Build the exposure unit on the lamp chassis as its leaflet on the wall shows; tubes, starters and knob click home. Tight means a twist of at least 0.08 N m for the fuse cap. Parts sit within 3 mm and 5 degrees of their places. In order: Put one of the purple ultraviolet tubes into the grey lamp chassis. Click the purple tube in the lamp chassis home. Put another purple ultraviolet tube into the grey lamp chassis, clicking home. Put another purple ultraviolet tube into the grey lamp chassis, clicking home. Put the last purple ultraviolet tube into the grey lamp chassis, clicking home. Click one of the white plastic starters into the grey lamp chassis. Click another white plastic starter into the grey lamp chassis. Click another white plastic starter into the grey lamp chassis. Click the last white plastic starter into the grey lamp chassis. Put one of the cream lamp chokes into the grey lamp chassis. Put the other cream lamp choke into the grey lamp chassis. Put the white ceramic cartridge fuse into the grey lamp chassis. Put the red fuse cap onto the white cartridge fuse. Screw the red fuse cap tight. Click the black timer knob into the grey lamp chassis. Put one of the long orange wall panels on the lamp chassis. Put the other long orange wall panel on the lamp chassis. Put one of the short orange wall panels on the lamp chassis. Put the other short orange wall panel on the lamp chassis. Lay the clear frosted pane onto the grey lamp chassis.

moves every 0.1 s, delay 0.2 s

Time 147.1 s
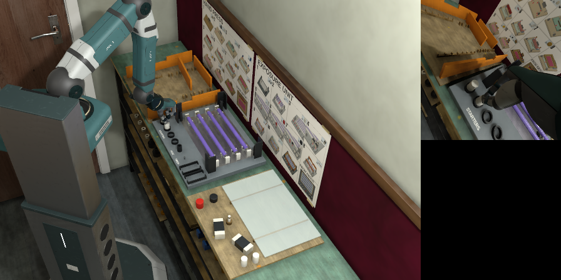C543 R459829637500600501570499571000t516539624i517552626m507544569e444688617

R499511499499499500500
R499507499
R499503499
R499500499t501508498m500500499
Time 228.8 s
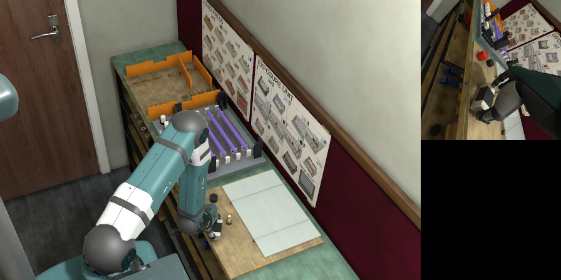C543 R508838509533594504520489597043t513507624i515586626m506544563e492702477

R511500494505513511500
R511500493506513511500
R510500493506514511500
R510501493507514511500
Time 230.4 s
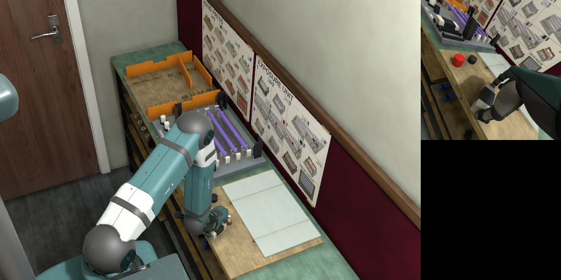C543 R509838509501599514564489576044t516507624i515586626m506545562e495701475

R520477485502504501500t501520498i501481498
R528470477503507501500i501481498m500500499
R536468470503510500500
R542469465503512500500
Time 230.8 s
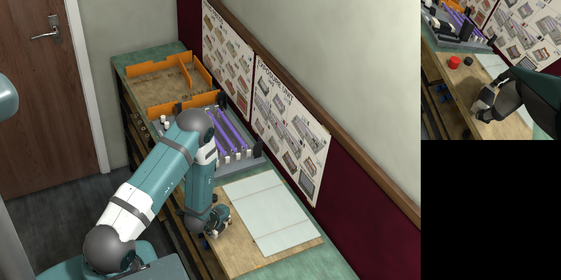C543 R511833507501599515567488573043t514507624i515585626m506545563e496696472

R545470463504513500500
R546471461504514500500
R545472461503513500500
R542474463503512500500
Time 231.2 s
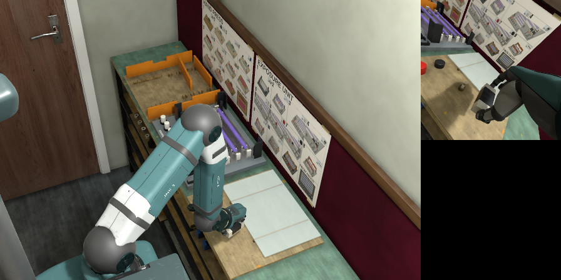C543 R524819498504598519578485560043t514507624i515585626m506545562e500684461

R533480468503509500500
R525487474502506500500
R517494481
hold
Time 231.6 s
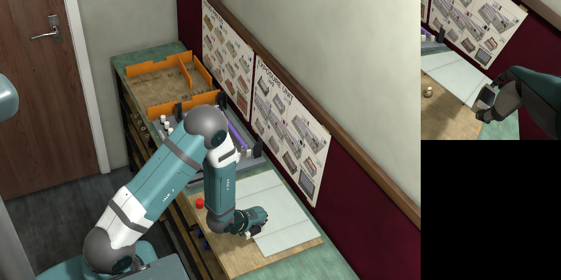C543 R538809487508597522588483545043t514507624i515585626m506545562e503676449

hold
hold
hold
hold
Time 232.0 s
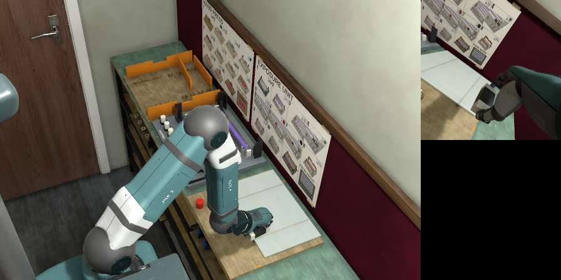C543 R540807485509597522589482542043t514507624i515585626m506545562e503675447

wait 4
B502500500
B508500500
B517500500
B527500499
B536500499
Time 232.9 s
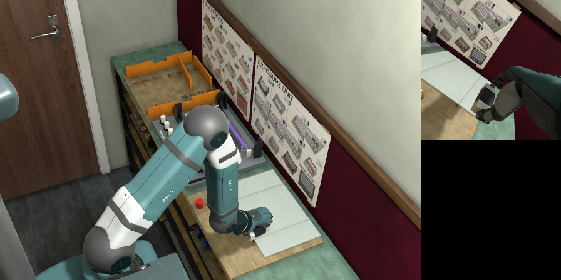C543 R540807486509597522589482542043t514507624i515585626m506545562e503675448

B544500499
Rt502520498 B552500499
B558500499
B563500499
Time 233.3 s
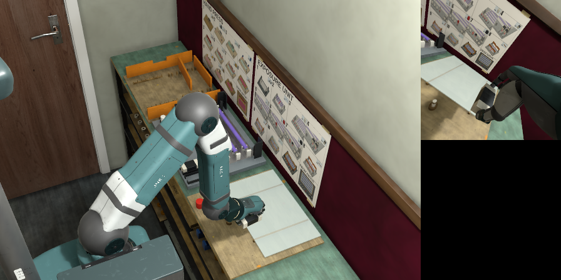C543 R534807499509597522589482542043t514507624i515585626m506545562e497675461

B567500498
B569500498
B571500498
B572500499
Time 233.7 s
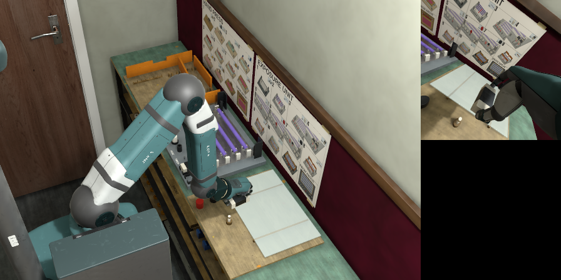C543 R526807518508597524589482542043t515507624i515585626m506545562e486675485

B570500498
B566500498
B561500499
B555500499
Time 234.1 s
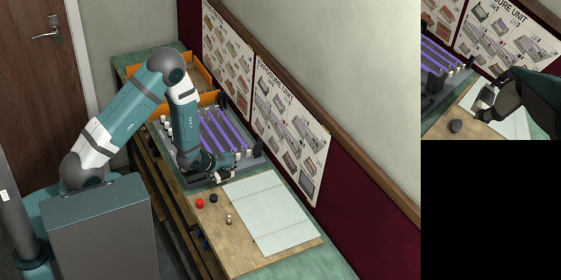C543 R514807547508597523589482542043t515507624i515585626m506545562e474675512

B548500499
B541500499
B533500499
B523500500
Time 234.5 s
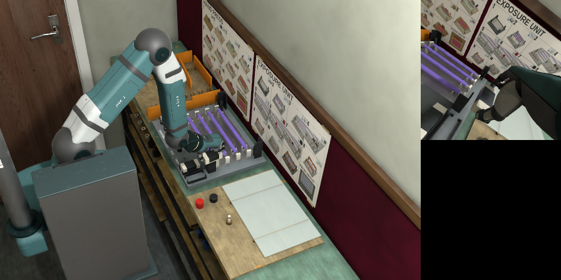C543 R504807569509597523589482542043t515507624i515585626m506545562e465675534

B513500500
hold
R500498499
hold
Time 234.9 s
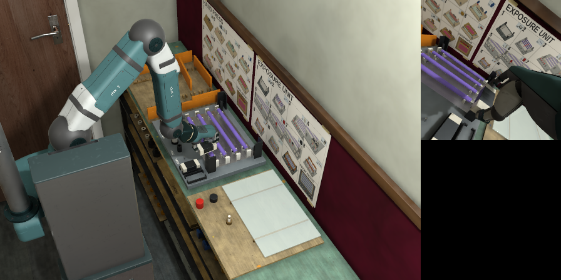C543 R500807579509597522589482541043t515507624i515585626m506545562e461675543

hold
hold
hold
R494500493500501500500
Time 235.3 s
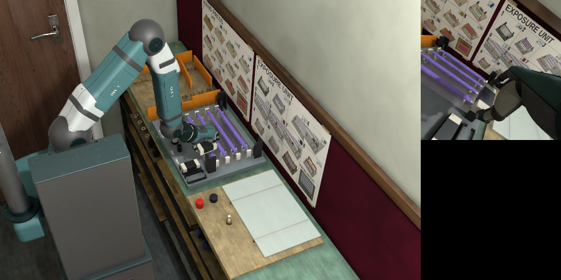C543 R500807578509597523589482541043t515507624i515585626m506545562e461675543

R488503487501502501500
R481509480501503501500
R477516476501503501500
R481525479501503501500
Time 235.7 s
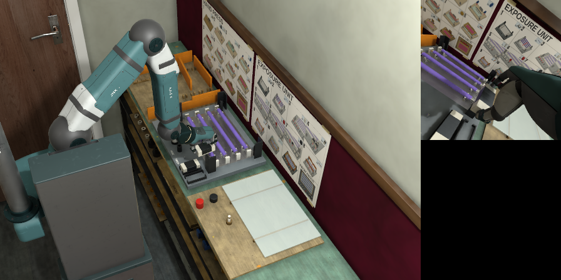C543 R498808576508597523590483540043t515507624i515585626m506545562e461675543

R488531487
R494533494
R498531497
R499524499
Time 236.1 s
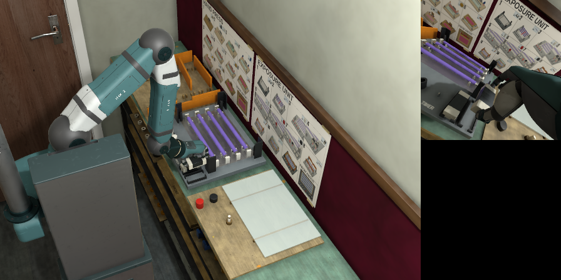C543 R490818568508597524592483536043t515507624i515585626m506545562e467684546

R500515499
R500507500
hold
hold
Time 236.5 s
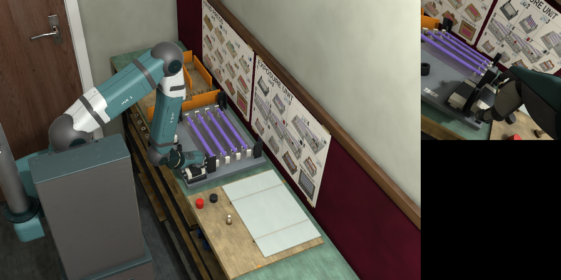C543 R490829567508597524592483536043t515507624i515585626m506545562e472696549

hold
hold
R500501501
R501502502
R500503502
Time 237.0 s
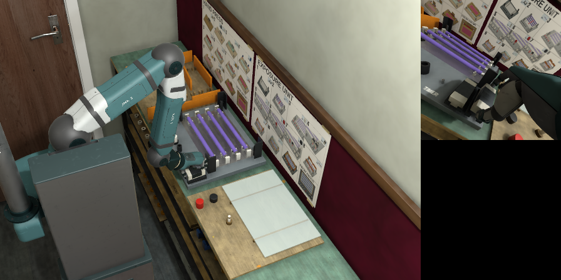C543 R490829567508597524592483536043t515507624i515585626m506545562e473697549

R500502500
R499500498
R499499497
hold
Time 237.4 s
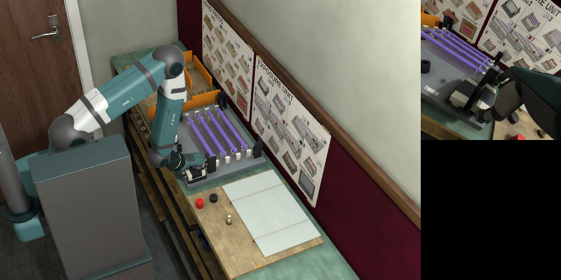C543 R490831568508597524592483537043t515507624i515585626m506545562e473698549

R500500499
R500501500
R500502501
R500503501
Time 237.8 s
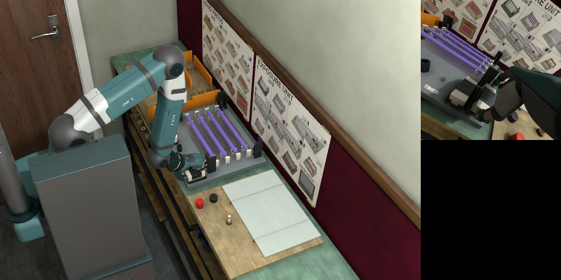C543 R490831567508597524592483536043t515507624i515585626m506545562e473698549

R500503500
hold
R500500500
hold
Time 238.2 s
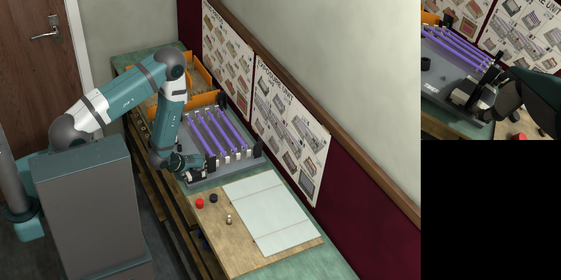C543 R490832567508597524592483536043t515507624i515585626m506545562e474700550

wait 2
R500500500499500502500
R501502500498500504500
R501503501497500504500
R501503501497500504500
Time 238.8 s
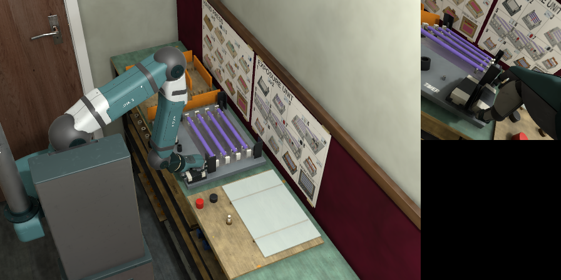C543 R490833567507597523592484537043t515507624i515585626m506545562e474700550

hold
hold
hold
hold
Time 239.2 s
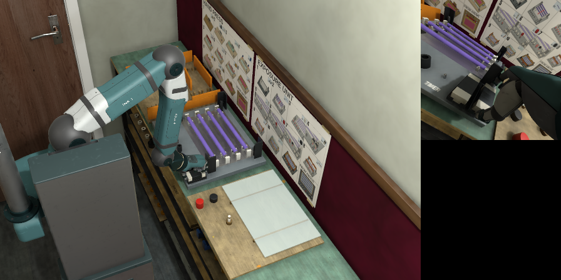C543 R490834568502598520592490537043t515507624i516585626m506545562e473698549

hold
R500501500t500510500i500491500
Rt500499500i500499500
Rt500498500i500502500
Rt500496500i500504500
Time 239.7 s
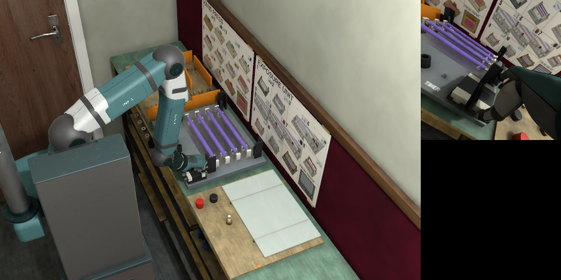C543 R490834568502598520592490537043t515507624i516585626m506545562e473698549

Ri500504500
hold
Rm500499505
Rm500498507
R501497499m500498507
R501491498m500500506
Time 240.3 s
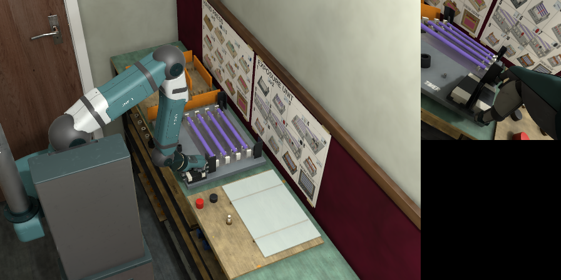C543 R490834568502598520592491537050t515503624i516590626m506545564e473698549

R503485494498499499500t500503500i499498500m500500505
R507479488495498497500t500509500i500492500m500500501
R513479479492496495500t500505500i500496500m500500502
R518484471489495493500t500501500i500501500
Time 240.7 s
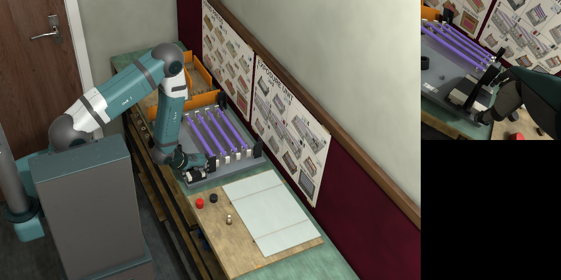C543 R491831566503598519592490537048t515503624i515590626m506543573e472695548

R521490466487494492500t500505500i500495500m500500501
R523494464486494492500t500504500i500496500
R522496463486494492500t500501500i500499500
R522497463485494493500t500507500i500494500m500500499
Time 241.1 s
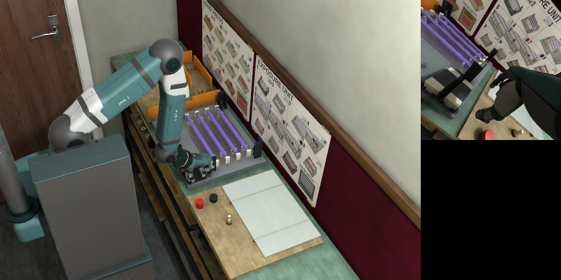C543 R498824555511599505588488545040t515509624i515585626m506543574e473687539

R523497462485493493500t500503500i500496500m500501500
R523497462484493494500i500496500
R522498463485493495500t500506499i500494499m500500499
R521499464485494495500t500503500i500495500m500500501
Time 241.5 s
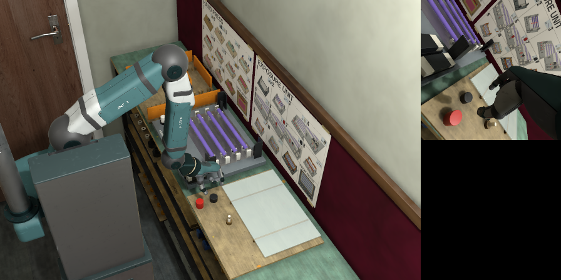C543 R507822539522596486582490556031t515515624i515578626m506543574e477685528

R519502468487494496500t500511500i500489500m500500501
R515507475489495497500t500500501i500499500m500500501
R509509483493497498500t500507499i500493498m500500499
R504509491497499499500t500504500i500496500m499500500
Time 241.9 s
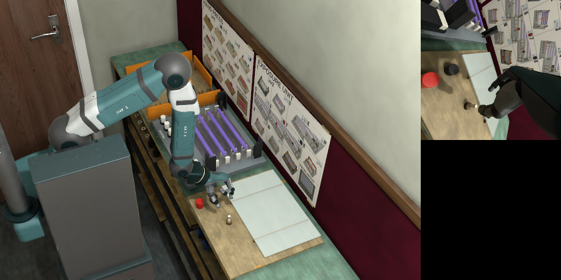C543 R517822524531590468576497565023t515520624i515572626m506544574e479686519

R501507496i500497501m499500500
Rt500503500i500499500m500500501
Rt500507499i500494499m501500499
Rt499500500i500499500m501500500
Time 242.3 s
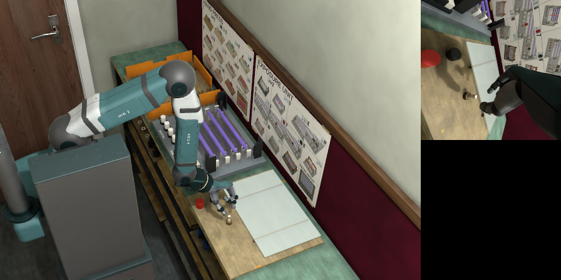C543 R519826520533587463574500567014t515526624i515567626m506544574e482689517

Rt500505499i500494499m500500499
Rt500498500i500502500m500500501
hold
hold
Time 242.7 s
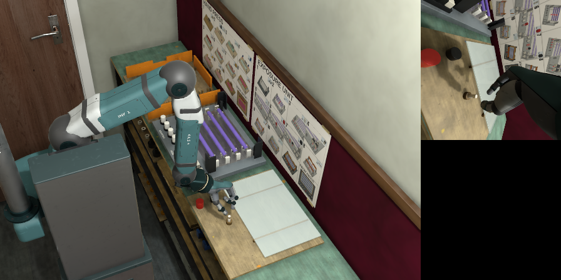C543 R519826520533587463574500567007t515530624i516562625m506543573e482690517

hold
R501503500
R501507500
R501512500
R502516500
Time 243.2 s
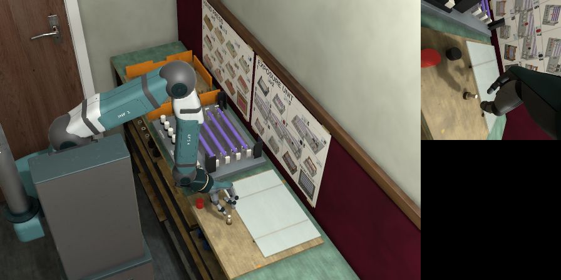C543 R519826520533587463574500567012t515528624i516565625m507544575e482690517

R502517500499499499500
R501515500
R500510500500500500500
R499507500
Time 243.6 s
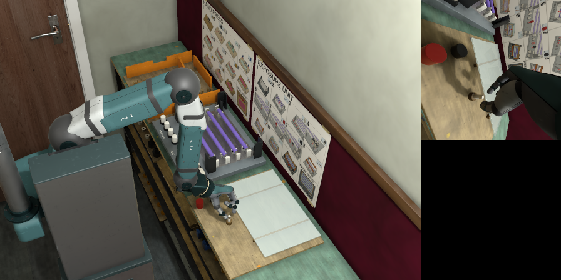C543 R520832519534587463574500567012t515528624i516565625m507544575e485696517

R500503500
hold
hold
Rt500504500i500497500
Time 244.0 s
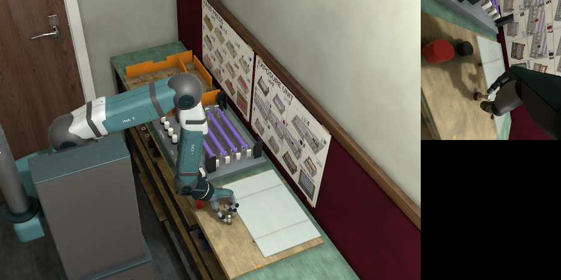C543 R520836519534587463574500567012t515528624i516565625m507544575e486700517

hold
Ri500497500
Rt500503500i500497500
Rt500503500i500497500
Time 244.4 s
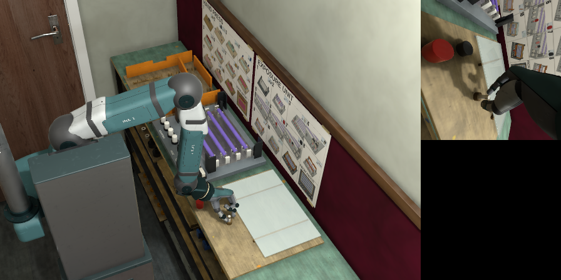C543 R520835519534587463574500567007t515531624i516563625m507544575e486700517

Ri500496500
Rt500503500i500496500
Rt500503500i500496500
Rt500503500i501496500
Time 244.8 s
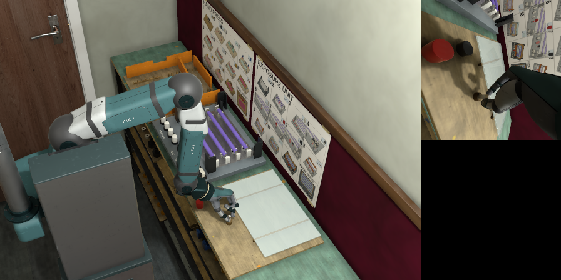C543 R520835519534587463574500567002t515534624i516559625m507544575e486700517

Rt500501500i500499500
Rt500504498i501495498m500500497
hold
Rt501506498i501494498m500500497
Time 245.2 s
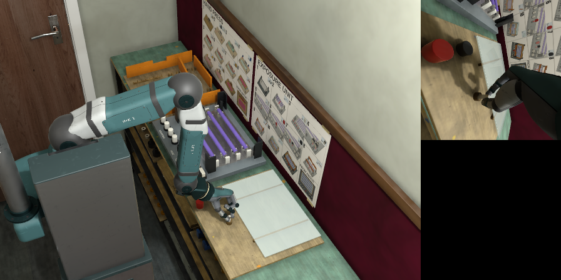C543 R520835519534587463574500567000t515535624i516557626m507544574e486700517

Rm500500497
Rm500500497
Rt500506499m500500497
Rm500500497
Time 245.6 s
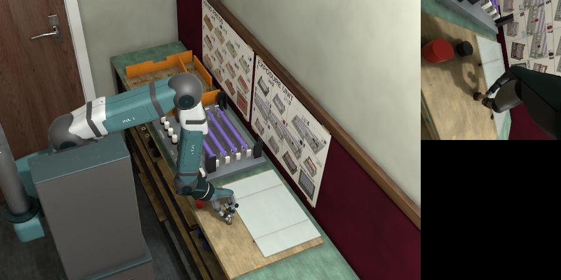C543 R520835519534587463574500567000t516536624i516556625m507544570e486700517

R500497500m500500497
R499491501i501494498m500500497
R497483505500499500500
R494475511500497500500
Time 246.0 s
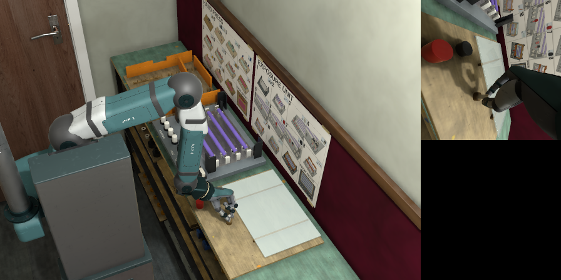C543 R520835519534587463574500567000t515536624i516556625m507544566e486699517

R489474520500494500500
R482479530500491500500
R477486538500489500500
R475493543500487500500
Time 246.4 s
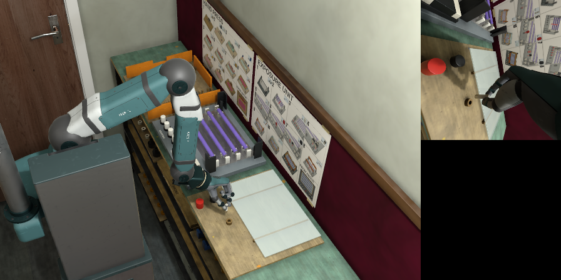C543 R517825526536586465569500572000t515536624i516556625m507544565e481690520

R474497546500486500500
R474498548500486500500
R473498548500486501500
R472497548500486501500
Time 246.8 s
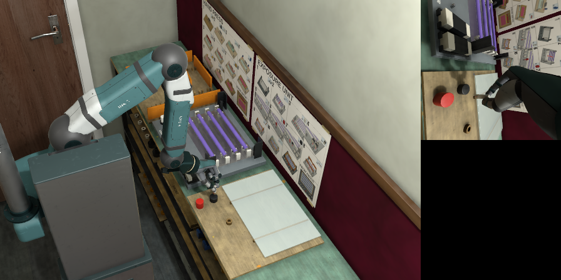C543 R506822544542586472555500584000t515536624i516556625m507544565e476686532

R472497548501485500500
R472498548501485500500t502506498m500501499
R472498548500486500500
R472498547500486501500
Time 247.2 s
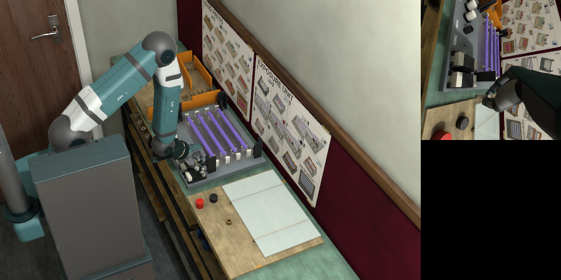C543 R496821564547586482536500593000t515536624i516556625m507544565e468685546

R473498548500486500500
R473498548501487500500
R472498547501487500500
R473498546500488501500
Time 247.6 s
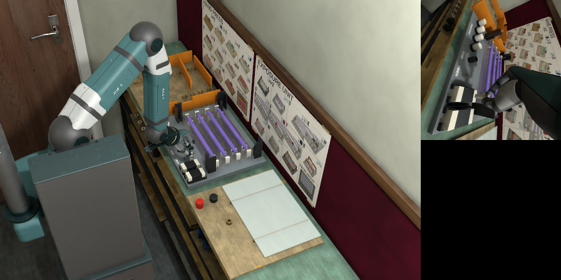C543 R485820583550586491516501599000t516536624i516556625m507545564e458684557

R476502541500490501500
R481507532501492500500
R487510521501495500500
R492509510
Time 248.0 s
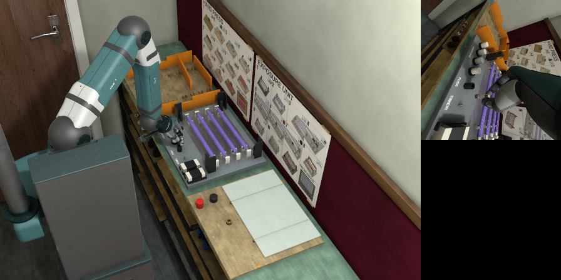C543 R475820601550587499500501600000t516536624i516556625m507545564e448684565

R496506504500499500500
R498503501
hold
hold
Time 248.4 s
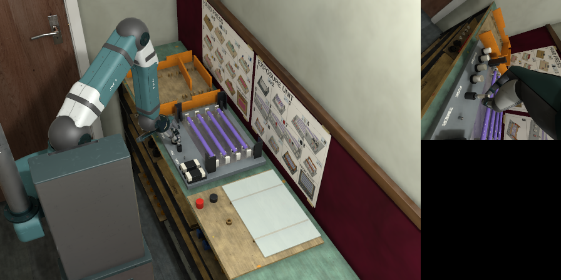C543 R473824605550587501497501600000t516536624i516556625m507545564e446688569

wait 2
R501501500501500499500
R501502501
R501503501502500498500
R501504500502499498500
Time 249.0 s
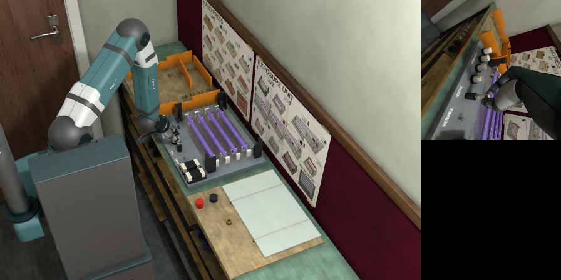C543 R473824605551586502496500600000t516536624i516556625m507545564e446688569

R500505499
R500503500
hold
R500501500
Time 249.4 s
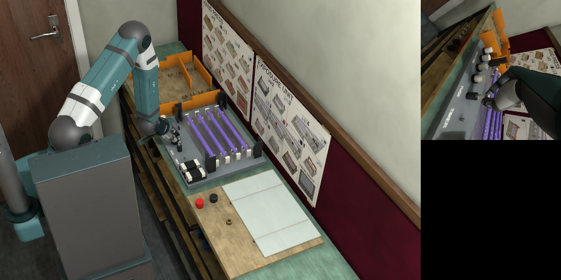C543 R473826605552585504496498600000t516536624i516556625m507545564e447691570

hold
hold
hold
R500502500
R500505500
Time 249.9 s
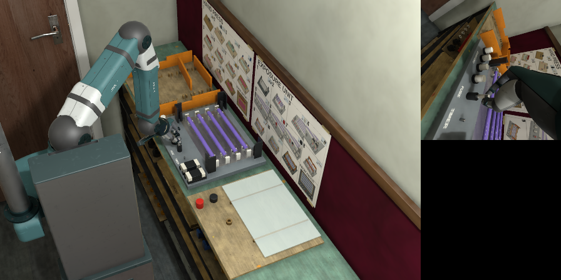C543 R473826605552585504496498600000t516536624i516556625m507545564e447691570

R500509500
R500512499
R500510500
R500507500
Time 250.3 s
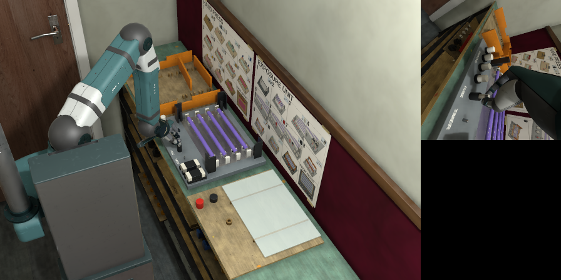C543 R473829605552585504496498600000t516536624i516556625m507545564e448694571

R500503500
R500501500
Rt500505499i500495499
Rt500503499i500497499m500499501
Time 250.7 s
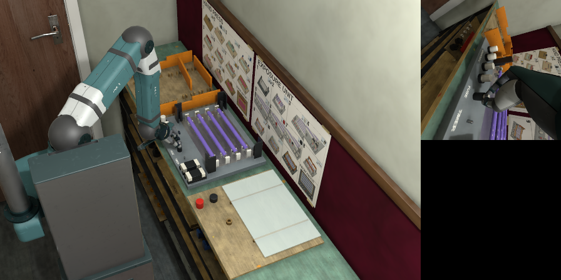C543 R473831605552585504496498600000t516536624i516556625m507545564e449697572

Ri500498499
Rt500501500i500499500m500500501
Rt500499500i500501500m500501499
Rt501497500i500503500
